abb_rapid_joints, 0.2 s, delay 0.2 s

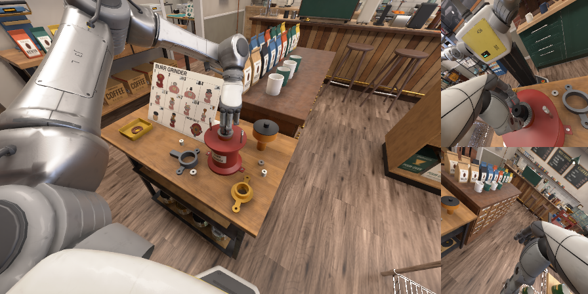R joints 16 106 31 109 -75 94 -150, 406 -389 444, 0 0 -100, 100 0 0, 104, tips 9 -10 133, 25 112 135, 7 113 135, -11 113 131. L joints 107 58 -119 83 -31 88 48, 544 204 197, 0 2 -100, 92 39 1, 30, tips 15 -28 134, 25 -74 136, 7 -74 136, -11 -44 71. Torso joints 647. Base. Head 25 45. Camera 129 32 547, 64 30 -71, 42 -91 0
T_ROB_R: MoveAbsJ [15.9,106.1,31.0,108.7,-75.1,93.9,-149.7], vmax, fine, tool0;
T_ROB_R: g_MoveTo 103.7;
T_ROB_R: Set_thumb [8.8,-10.0,133.1];
T_ROB_R: Set_index [24.9,112.2,134.9];
T_ROB_R: Set_middle [6.5,112.7,135.3];
T_ROB_R: Set_ring [-11.4,113.1,131.4];
T_ROB_L: MoveAbsJ [107.1,57.5,-118.6,83.3,-30.9,88.3,48.4], vmax, fine, tool0;
T_ROB_L: g_MoveTo 30.0;
T_ROB_L: Set_thumb [14.8,-27.8,134.3];
T_ROB_L: Set_index [25.4,-74.1,135.7];
T_ROB_L: Set_middle [7.0,-74.1,135.6];
T_ROB_L: Set_ring [-10.6,-43.5,70.8];
Set_torso [646.5];
Set_base [0.0,0.0,0.0];
Set_head [24.8,45.3];

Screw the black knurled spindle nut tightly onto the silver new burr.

T_ROB_R: MoveAbsJ [15.9,106.1,31.0,108.6,-75.1,93.9,-149.7], vmax, fine, tool0;
T_ROB_L: MoveAbsJ [108.6,72.5,-121.7,98.9,-24.2,55.9,87.6], vmax, fine, tool0;
T_ROB_L: g_MoveTo 29.9;
T_ROB_L: Set_thumb [14.9,-27.9,134.4];
T_ROB_L: Set_index [25.4,-74.0,135.7];
T_ROB_L: Set_middle [7.0,-74.0,135.7];
T_ROB_L: Set_ring [-10.7,-43.7,70.5];
Set_base [0.0,0.2,0.0];
